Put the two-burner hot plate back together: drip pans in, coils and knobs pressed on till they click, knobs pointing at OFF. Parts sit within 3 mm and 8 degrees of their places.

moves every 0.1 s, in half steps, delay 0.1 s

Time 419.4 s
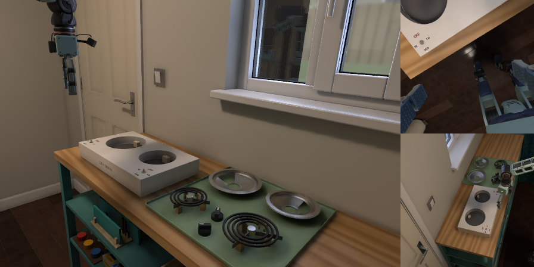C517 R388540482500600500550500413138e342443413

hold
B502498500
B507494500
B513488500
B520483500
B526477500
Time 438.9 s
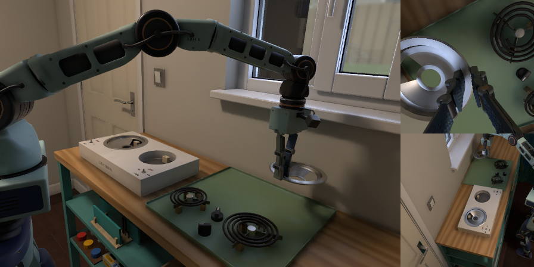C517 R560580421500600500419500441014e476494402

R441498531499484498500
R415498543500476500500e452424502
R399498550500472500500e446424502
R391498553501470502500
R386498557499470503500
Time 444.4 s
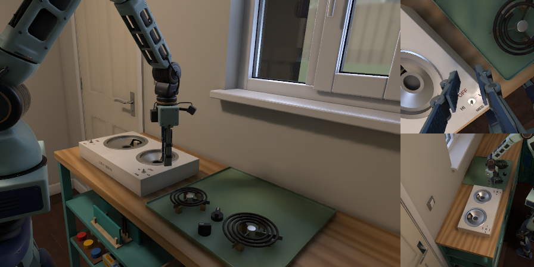C517 R477589456500600501536501407029e438455408

R591510409500434500500e548520437
R591512409500434500500e546524437
R591512409497436499500e545528435
R591512409499436498500e543534434
R591512409500434500500e542538432
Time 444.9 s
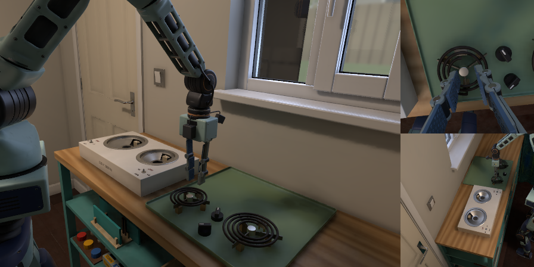C517 R505592427499600501587501451029e454463386

R590512407499436498500e540542433
R592512406499436498500
R589512409499436498500
R585512415499440498500
R569510431499450498500
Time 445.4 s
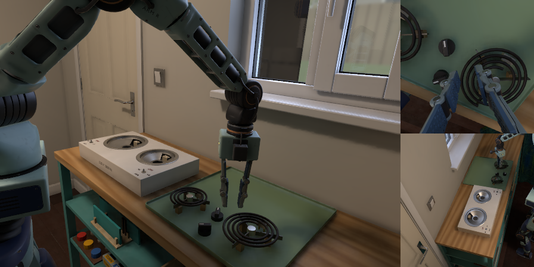C517 R527595404499600500600501503029e463474371

R550506449499464498500
R530502470499478498500
R514500486499490498500
hold
hold
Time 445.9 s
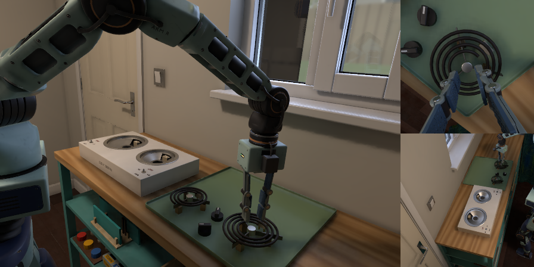C517 R537596394499600500596501527029e467483363

hold
R499510503
R499520504
R499526503
R501528502
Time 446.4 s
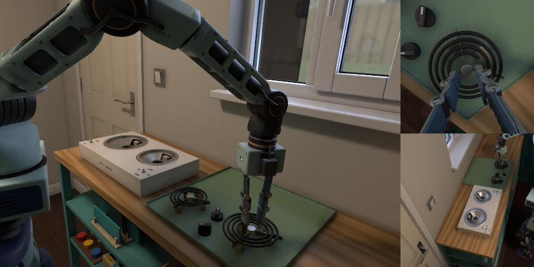C517 R537599395500600500596500527029e468484364

R500524500
R500520500
R498512501
R500508500
hold
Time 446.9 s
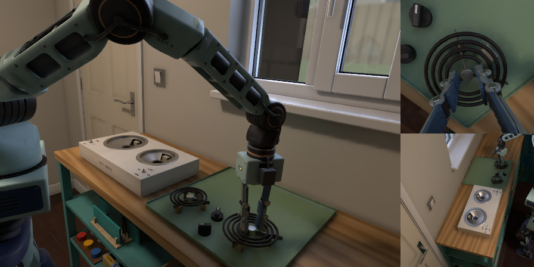C517 R537604395500600500596500527029e469486364

R500502500
R500500500500502500471
hold
hold
hold
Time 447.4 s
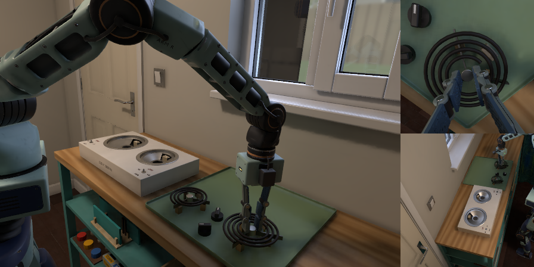C517 R537604395500600500597500526021e470487364

hold
hold
hold
hold
R500484500
R500462500
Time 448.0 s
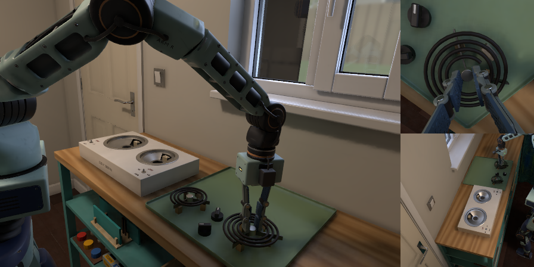C517 R537604395500600500597500526021e470487364

R499432503e477468495
R493410509e470458498
R471414531e463448511
R449434558e463446522
R431464582e469452532
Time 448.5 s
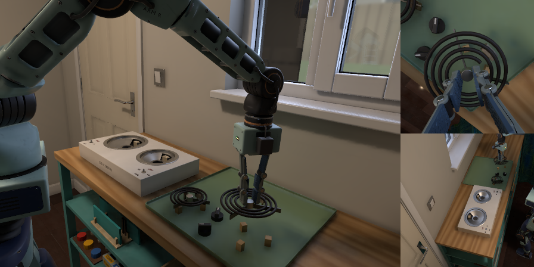C517 R531584402500600500597500526021e461474366

R423488593e473460539
R419500594e479468541
R418498597e479470543
R417498595500498500500e480474545
R415500596
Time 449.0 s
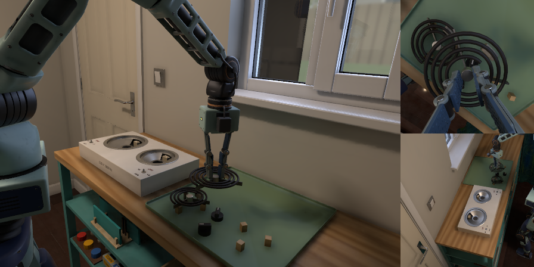C517 R509582428500600500596500526021e454464378

R419498594
R418498597
R419498594
R418498597
R416498598
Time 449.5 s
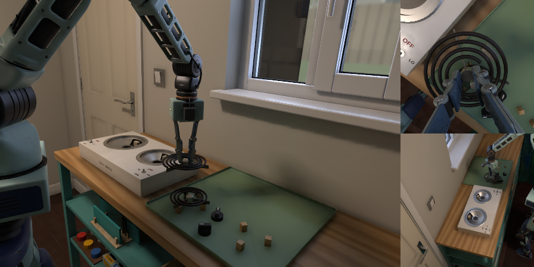C517 R488582451500600499596500526021e450461390

R419500594e495502553
R417500595
R419498594
R419498596
R418498597
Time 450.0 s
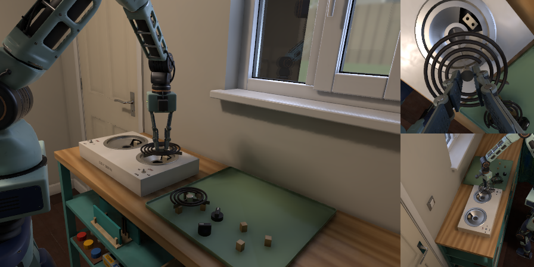C517 R464582481500600499596500526021e447462411

R418498597
R419498594
R417500595e487528570
R419500594
R418498597
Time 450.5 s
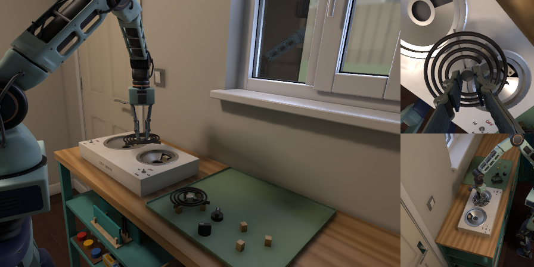C517 R441582507500600499596500526021e443469432

R419498594
R426500585
R435504574
R461514546
R482522521
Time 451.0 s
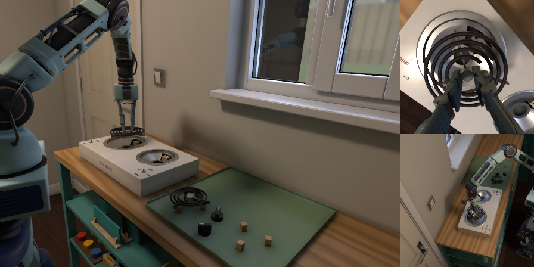C517 R423584528500600499596500527021e434478449

R496516506
hold
hold
hold
R498506501
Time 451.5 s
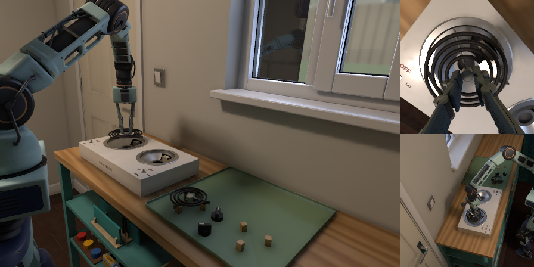C517 R422586529500600500596500527021e434479450

R496512501
R496516501
R498516501
R500516500
R500514500
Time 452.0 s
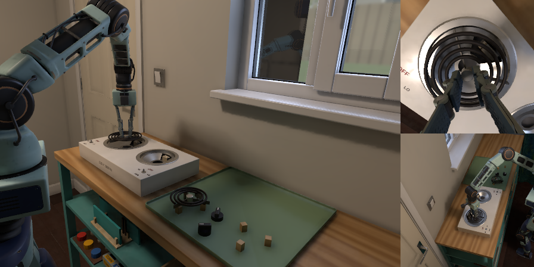C517 R421590529500600500596500527021e434481451

R500514500
R500514500e507510502
R500516500
R499518498
R500520500
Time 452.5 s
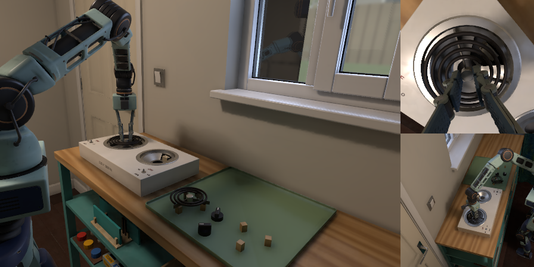C517 R422594529500600500596500527021e435484453

R500528500
R500534500
R500538500
hold
R500536500
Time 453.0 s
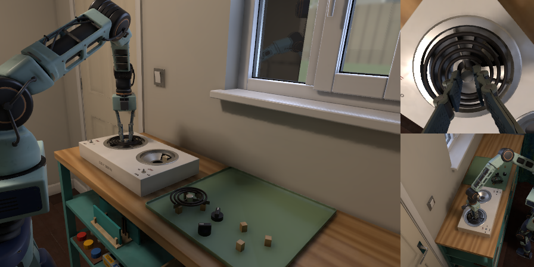C517 R422595529500600501596499527021e435484453

hold
hold
R500524500500500500500
R500512500
R500500500
R500492500
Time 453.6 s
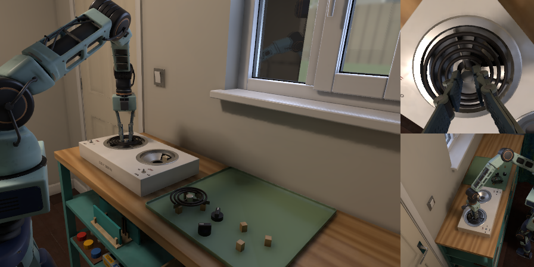C517 R422595529500600501596500527021e435483452

R500490500
hold
hold
R500492500500500500510
R500492500500500500508
hold
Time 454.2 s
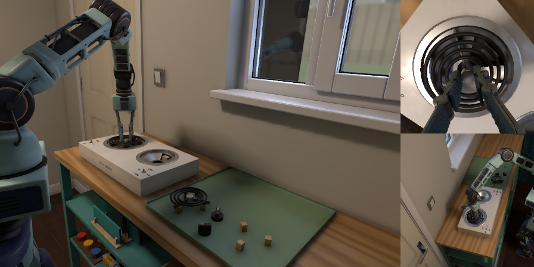C517 R422594530500600501596499527025e435483452

hold
hold
hold
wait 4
R500502500
hold
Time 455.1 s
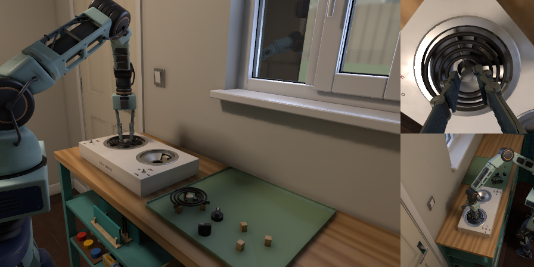C517 R422594529500600500596500527029e435483452

hold
hold
R500484500
R502470495
R519472474
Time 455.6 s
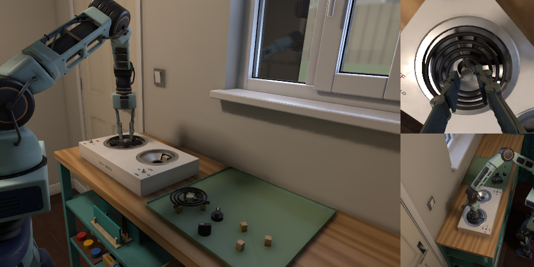C517 R422592529500600501596500527029e435482452

R540486450
R561496426
R573498406e542460426
R575498399
R577500399
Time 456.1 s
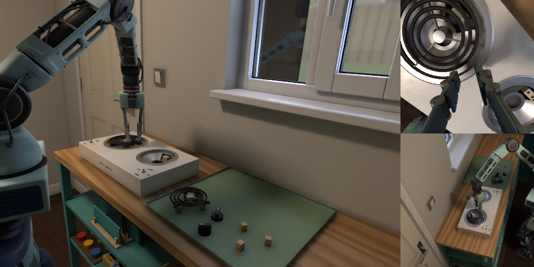C517 R436589511500600501596499527029e441473438

R579502398
R579500398
R579500398
R577500401
R577500401e516488426
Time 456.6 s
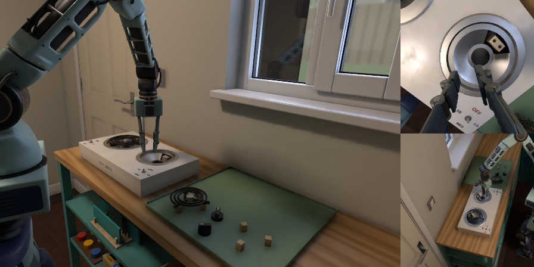C517 R457589483500600501596499527029e447463417

R580500396
R580502396498500501500
R579504398
R577510401
R576518403
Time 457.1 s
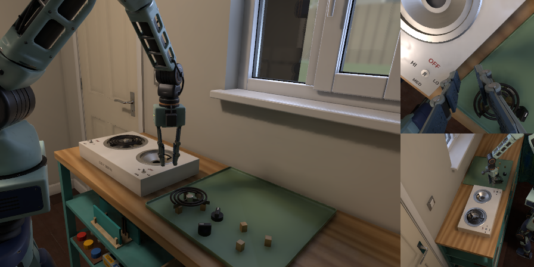C517 R479590455500600501596500527029e450461396

R571526407
R566530415e526522453
R548522438
R527514463
R512506485
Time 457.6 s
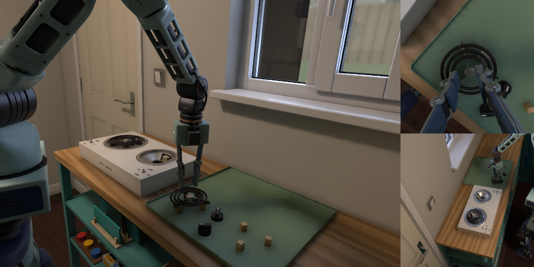C517 R496596432499600501596500527029e456465382

R505502496
hold
hold
hold
hold
hold
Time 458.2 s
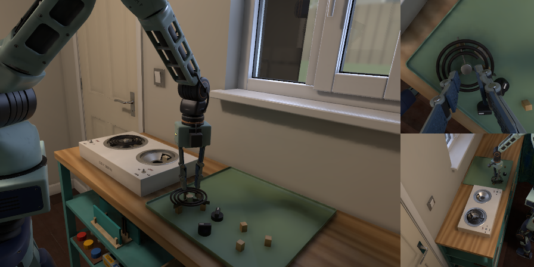C517 R496596432500600500596500527029e456465382

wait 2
R498506501
R498516501
R498524501
R499528498
R499524498
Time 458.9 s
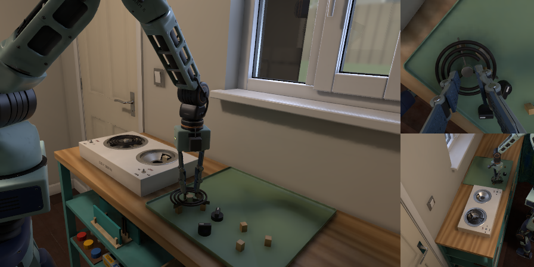C517 R496600432500600500596500527029e458467383

R500520500
R500512500
R500508500
R500504500
hold
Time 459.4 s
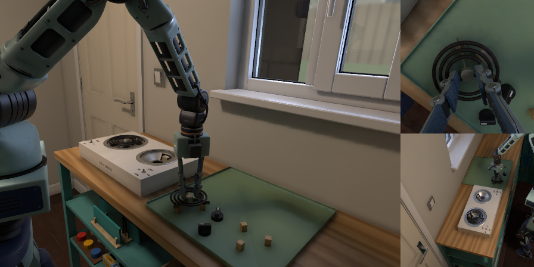C517 R496604432500600500596500527029e460469384

R500500500498500501471
hold
hold
hold
hold
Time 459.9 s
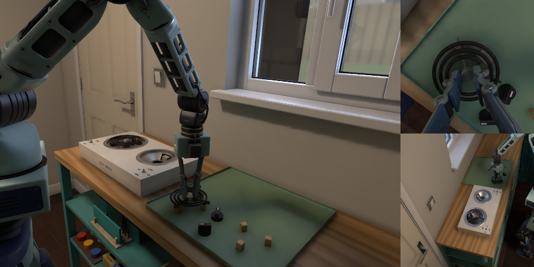C517 R496604432500600500596500527021e460469385

hold
hold
hold
R500482500
R500460500
R499430503
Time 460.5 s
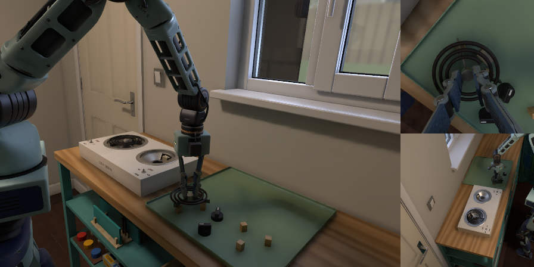C517 R496602432500600500596500527020e459469384

R493410511
R478416540
R459438572e470476523
R443468596e487490543
R436490607
